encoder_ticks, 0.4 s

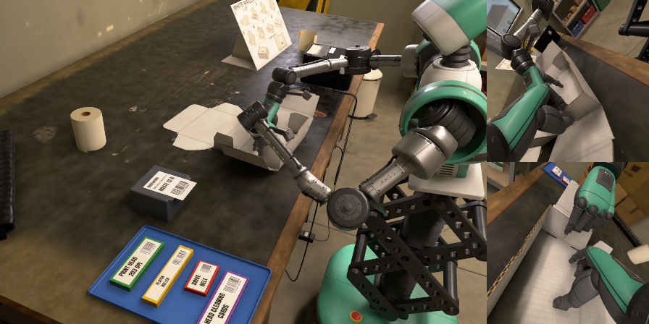R joints 81 24 -79 84 84 -56 -19, 527 59 16, 0 0 -100, 27 96 0, 55, tips 14 -1 125, 14 95 125, 6 44 73, -10 40 65, -21 39 59. L joints 45 41 -25 98 88 -88 -64, 499 165 51, 14 -10 -99, 9 99 -9, 0, tips 15 -40 124, 16 -52 125, 6 -45 63, -10 -43 56, -22 -42 51. Torso joints 223. Base. Camera 205 1149 748, 27 -76 -59, -93 -37 5
2965,2315,1149,3006,3006,1406,1837,55,14,-1,125,14,95,125,6,44,73,-10,40,65,-21,39,59,2564,2512,1760,3158,3050,1044,1319,0,15,-40,124,16,-52,125,6,-45,63,-10,-43,56,-22,-42,51,223,0,0,2048

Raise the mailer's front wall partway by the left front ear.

2959,2313,1145,2998,3005,1406,1832,62,15,-5,125,15,100,125,6,44,74,-10,40,66,-21,39,59,2588,2511,1763,3161,3059,1023,1338,0,15,-36,124,16,-56,125,6,-45,63,-11,-42,56,-22,-42,51,223,0,0,2048
